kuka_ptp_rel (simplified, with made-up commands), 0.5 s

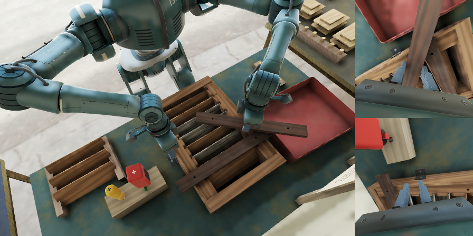R joints 118 41 -126 114 -91 61 -21, 467 -182 102, 25 1 -97, -97 -1 -25, 24. L joints 94 23 -95 81 -85 88 -75, 518 91 109, -1 0 -100, 74 -67 -1, 39. Torso joints 336. Base. Camera 708 -236 743, -46 19 -87, 51 86 -8

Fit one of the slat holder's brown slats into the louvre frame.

R: PTP_REL {A1 -1.76, A2 30.49, A3 2.27, A4 16.53, A5 -18.81, A6 5.27, A7 -7.55}
L: PTP_REL {A1 -0.37, A2 -13.94, A3 -0.12, A4 -17.26, A5 0.52, A6 0.05, A7 20.70}
L: GRIP(29.5)
